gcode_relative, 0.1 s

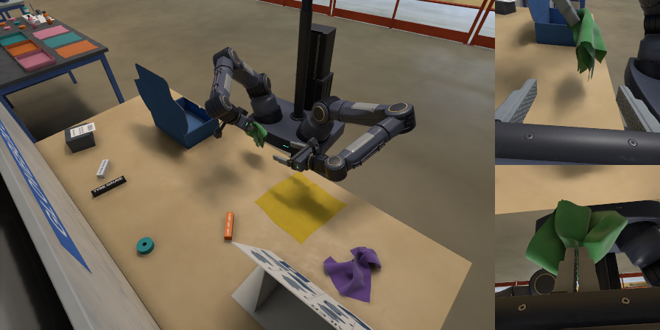R 412 35 985, -63 6 -77, -10 -100 0, 3. L 411 207 947, -9 -97 -22, -100 9 0, 92. Base. Camera 1095 649 1675, -52 -49 -70, -64 77 -6

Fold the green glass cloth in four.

T1 G91 G1 X0.0 Y0.0 Z0.0 A0.0 B0.0 C0.0 S0.0
T2 G91 G1 X-2.4 Y-4.7 Z-0.2 A-1.2 B0.3 C0.2 S94.9
